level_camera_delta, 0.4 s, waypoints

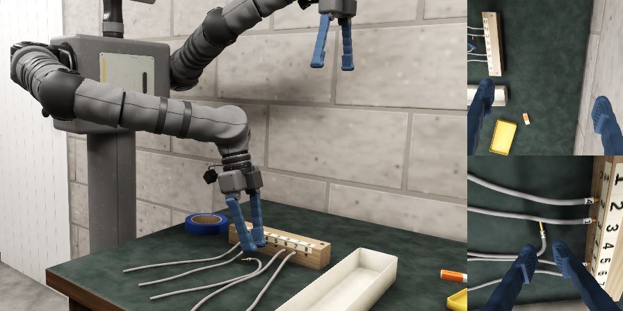R 51 327 864, 23 96 -16, 56 0 83, 20. L 246 -61 1083, -1 100 0, 71 0 70, 124. Camera 373, 0 16 99, 100 -3 0

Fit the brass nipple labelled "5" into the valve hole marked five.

R500530500500499499500 L500500500
